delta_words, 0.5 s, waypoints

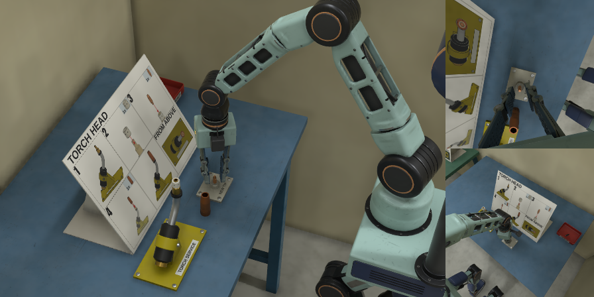R -15 1363 1325, -1 100 0, 99 1 16, 28. Camera 2217, 0 69 72, 100 0 0

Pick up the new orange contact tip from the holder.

R down 8 tipaway 0 close 28
